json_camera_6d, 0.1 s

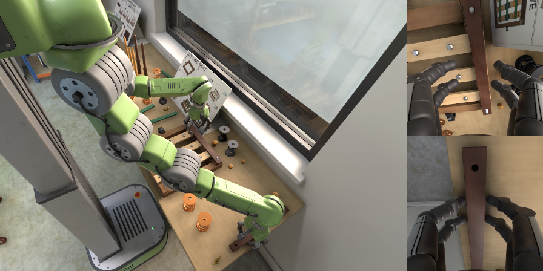R 181 397 871, -10 66 75, -55 -66 51, 31, tips 19 -21 147, 18 25 147, -18 24 147, -18 -25 147. L -32 -35 1094, -8 66 75, 92 -24 31, 57, tips 19 37 147, 18 -37 146, -18 -37 147, -18 36 147. Base. Camera 911, 9 -66 -75
{"right": {"position": [0.181, 0.397, 0.871], "rotation": [-0.830, 0.362, -0.424, -0.549, -0.662, 0.510], "gripper": 0.031, "thumb": [0.019, -0.021, 0.147], "index": [0.018, 0.025, 0.147], "middle": [-0.018, 0.024, 0.147], "ring": [-0.018, -0.025, 0.147]}, "left": {"position": [-0.032, -0.035, 1.094], "rotation": [-0.386, -0.713, 0.585, 0.919, -0.242, 0.312], "gripper": 0.057, "thumb": [0.019, 0.037, 0.147], "index": [0.018, -0.037, 0.146], "middle": [-0.018, -0.037, 0.147], "ring": [-0.018, 0.036, 0.147]}, "base": [0.000, 0.000, 0.000]}

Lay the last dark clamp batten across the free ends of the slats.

{"right": {"position": [0.181, 0.398, 0.872], "rotation": [-0.830, 0.362, -0.425, -0.550, -0.661, 0.511], "gripper": 0.012, "thumb": [0.019, -0.015, 0.147], "index": [0.018, 0.019, 0.147], "middle": [-0.018, 0.019, 0.147], "ring": [-0.018, -0.020, 0.147]}, "left": {"position": [-0.070, -0.072, 1.122], "rotation": [-0.287, -0.741, 0.607, 0.954, -0.162, 0.254], "gripper": 0.058, "thumb": [0.019, 0.037, 0.147], "index": [0.018, -0.037, 0.146], "middle": [-0.018, -0.037, 0.147], "ring": [-0.018, 0.037, 0.147]}, "base": [0.000, 0.000, 0.000]}
